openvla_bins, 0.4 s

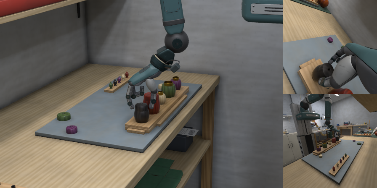R 0 36 1525, 2 94 33, -100 1 1, 30, tips 15 15 125, 15 77 125, 6 45 63. Base. Camera 623, -2 -95 -33

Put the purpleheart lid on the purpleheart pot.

128 124 127 128 128 128 85 128 128 128 128 129 128 128 127 136 128 128 128
